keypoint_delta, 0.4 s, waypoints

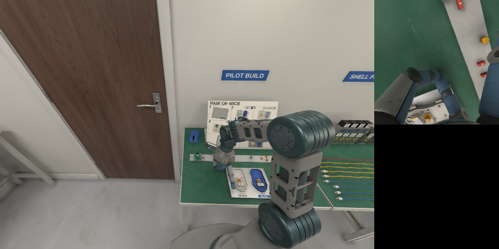R 184 679 443, 0 100 0, 95 0 32, 0, tips 0 -6 158, 121 0 141, 0 9 158, -120 0 141. Base. Camera 708, 0 64 76, 100 0 0

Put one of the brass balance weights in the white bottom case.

R500506500t500503499i500500500m500497499r499500499 B500500500
